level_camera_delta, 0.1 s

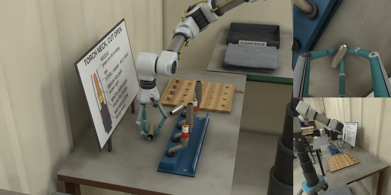R -11 845 1264, 0 100 0, -98 0 18, 31, tips 0 -25 200, 17 10 199, -19 11 199. Base. Camera 869, -1 48 88, 100 2 0

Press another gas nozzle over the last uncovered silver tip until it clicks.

R500503500500500500484t500508498i498494499m502494499 B500500500
